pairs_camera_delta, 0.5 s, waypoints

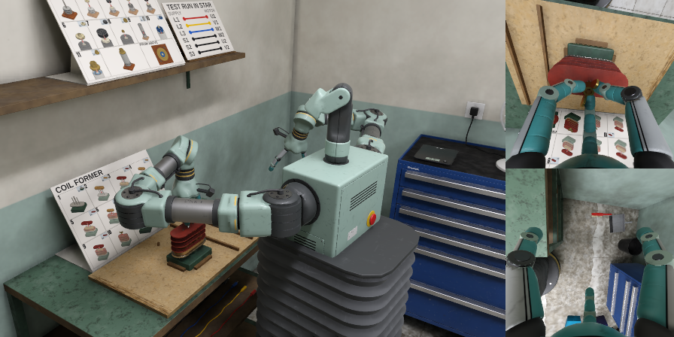R 142 -20 1780, -22 70 68, 84 -23 50, 142, tips 0 -82 147, 71 41 147, -71 41 147. L -211 164 1437, -1 92 39, 10 39 -92, 14, tips 0 14 145, 14 -8 146, -13 -7 145. Camera 878, 1 -92 -39

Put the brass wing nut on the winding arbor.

R: position x=+0 y=+0 z=+0 thumb thumb_x=+0 thumb_y=+0 thumb_z=+0 index index_x=+0 index_y=+0 index_z=+0 middle middle_x=+0 middle_y=+0 middle_z=+0 | L: position x=+0 y=+6 z=+2 rotation rx=+0.0 ry=+0.0 rz=+0.0 grip=-13 thumb thumb_x=+0 thumb_y=-6 thumb_z=-3 index index_x=-11 index_y=+4 index_z=-5 middle middle_x=+10 middle_y=+3 middle_z=-5
